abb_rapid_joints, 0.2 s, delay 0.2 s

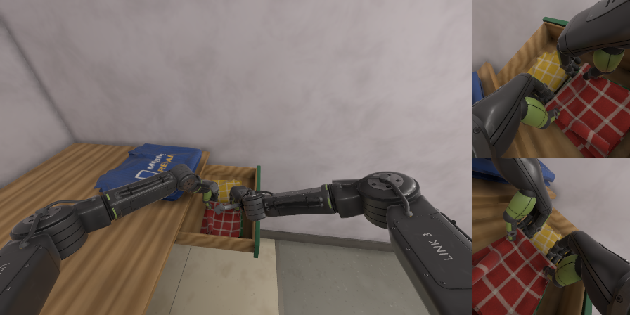R joints 83 17 -116 87 23 -46 101, 578 9 741, 20 15 -97, 95 20 23, 12, tips 15 34 123, 21 60 126, 4 61 126, -13 63 122, -29 65 110. L joints 68 30 -83 75 65 -51 26, 587 100 738, -13 -4 -99, -90 43 10, 11, tips 16 -34 123, 21 -60 126, 4 -61 125, -13 -63 122, -29 -65 110. Torso joints 333. Base. Head 0 36. Camera 111 1 1317, 81 0 -59, 0 -100 0
T_ROB_R: MoveAbsJ [83.0,17.2,-115.9,86.9,22.9,-45.9,100.8], vmax, fine, tool0;
T_ROB_R: g_MoveTo 11.6;
T_ROB_R: Set_thumb [15.1,33.9,123.2];
T_ROB_R: Set_index [21.2,59.7,125.6];
T_ROB_R: Set_middle [3.5,61.2,125.5];
T_ROB_R: Set_ring [-13.3,63.1,122.1];
T_ROB_R: Set_little [-28.6,64.6,110.4];
T_ROB_L: MoveAbsJ [68.5,29.7,-82.5,75.4,64.6,-51.3,25.8], vmax, fine, tool0;
T_ROB_L: g_MoveTo 11.5;
T_ROB_L: Set_thumb [15.6,-34.0,123.4];
T_ROB_L: Set_index [21.1,-60.3,126.0];
T_ROB_L: Set_middle [4.2,-60.7,125.2];
T_ROB_L: Set_ring [-13.2,-62.6,121.8];
T_ROB_L: Set_little [-28.6,-64.8,110.1];
Set_torso [333.2];
Set_base [0.0,0.0,0.0];
Set_head [0.0,36.0];

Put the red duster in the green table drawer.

T_ROB_R: MoveAbsJ [84.2,16.4,-117.0,84.3,24.7,-43.4,100.3], vmax, fine, tool0;
T_ROB_R: g_MoveTo 30.5;
T_ROB_R: Set_thumb [15.2,24.2,124.1];
T_ROB_R: Set_index [21.2,69.5,125.3];
T_ROB_R: Set_middle [4.5,69.7,125.3];
T_ROB_R: Set_ring [-12.3,70.2,121.1];
T_ROB_R: Set_little [-27.6,71.5,109.4];
T_ROB_L: MoveAbsJ [69.0,27.9,-81.9,71.4,66.5,-51.1,22.8], vmax, fine, tool0;
T_ROB_L: g_MoveTo 30.3;
T_ROB_L: Set_thumb [15.1,-24.3,124.2];
T_ROB_L: Set_index [21.1,-69.4,125.6];
T_ROB_L: Set_middle [3.7,-69.7,124.8];
T_ROB_L: Set_ring [-12.6,-68.8,121.7];
T_ROB_L: Set_little [-27.6,-71.8,109.1];
Set_base [-0.1,0.0,0.0];
Set_head [0.0,36.1];
